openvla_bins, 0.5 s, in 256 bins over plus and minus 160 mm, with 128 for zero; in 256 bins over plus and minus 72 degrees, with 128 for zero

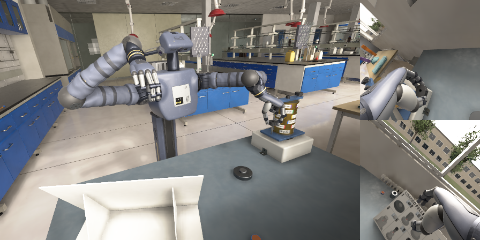R -90 -74 586, 16 98 14, 39 7 -92, 46, tips 15 16 125, 24 78 126, 6 78 125, -10 40 66, -22 39 60. L 414 8 797, 8 93 36, -96 -1 26, 24, tips 15 -28 124, 24 -67 125, 5 -67 125, -10 -43 55, -22 -42 51. Base. Camera 574, -5 -93 -38

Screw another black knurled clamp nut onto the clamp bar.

128 128 128 128 128 128 123 128 128 128 128 128 128 128 128 128 128 128 128 128 128 128 158 42 157 125 78 108 26 128 128 128 128 128 128 128 128 128 128 128 128 128 128 128 128 128 128
